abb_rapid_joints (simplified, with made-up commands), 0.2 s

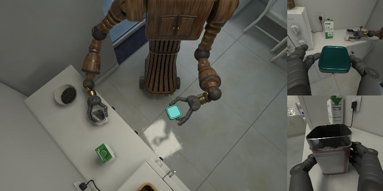R joints -9 39 75 -36 30 159, 577 -460 53, 92 34 -20, 35 -94 1, 68, tips 0 -49 145, 23 36 147, 0 37 147, -23 37 147. L joints 10 -4 106 -121 82 -148, 569 14 214, 35 -87 -35, -93 -37 0, 74, tips 0 46 145, 23 -77 145, 0 -46 146, -23 -77 145. Torso joints 808. Camera 829 -158 1249, -32 -1 -95, -2 100 0
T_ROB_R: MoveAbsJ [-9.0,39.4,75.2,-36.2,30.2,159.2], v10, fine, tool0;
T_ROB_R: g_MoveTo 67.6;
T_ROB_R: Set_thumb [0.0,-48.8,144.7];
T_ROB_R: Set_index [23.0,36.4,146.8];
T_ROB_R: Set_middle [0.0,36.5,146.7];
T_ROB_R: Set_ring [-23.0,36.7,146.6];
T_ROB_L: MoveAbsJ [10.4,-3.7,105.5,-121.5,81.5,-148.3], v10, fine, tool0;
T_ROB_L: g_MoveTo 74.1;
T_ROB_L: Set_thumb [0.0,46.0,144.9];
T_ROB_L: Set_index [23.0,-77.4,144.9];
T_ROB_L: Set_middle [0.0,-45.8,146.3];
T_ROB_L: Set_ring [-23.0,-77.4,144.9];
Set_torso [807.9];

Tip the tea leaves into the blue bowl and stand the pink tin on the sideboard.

T_ROB_R: MoveAbsJ [-8.9,39.3,75.0,-36.8,30.2,159.9], v20, fine, tool0;
T_ROB_R: g_MoveTo 52.4;
T_ROB_R: Set_thumb [0.0,-20.1,141.0];
T_ROB_R: Set_index [23.0,20.9,144.0];
T_ROB_R: Set_middle [0.0,21.1,144.0];
T_ROB_R: Set_ring [-23.0,21.3,143.9];
T_ROB_L: MoveAbsJ [10.5,-3.7,105.5,-121.4,81.6,-148.3], v10, fine, tool0;
T_ROB_L: g_MoveTo 59.5;
T_ROB_L: Set_thumb [0.0,1.9,131.1];
T_ROB_L: Set_index [23.0,-77.4,144.8];
T_ROB_L: Set_middle [0.0,17.4,118.4];
T_ROB_L: Set_ring [-23.0,-77.4,144.8];
